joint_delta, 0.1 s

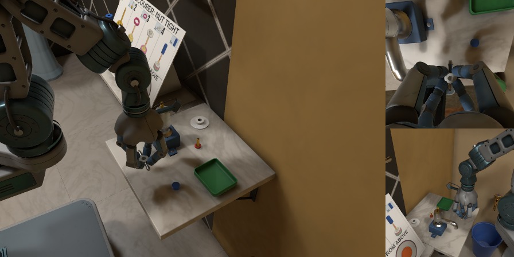R joints 43 -29 -4 146 0 38 122, 393 -168 82, -1 0 -100, -71 -70 1, 18, tips 0 -18 157, 19 0 157, 0 19 156, -18 0 157. Torso joints 503. Camera 245 -700 705, 34 63 -69, 88 -47 1

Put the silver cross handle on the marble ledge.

R577387602501501392543485t500515493i478500488m500479489r521500489
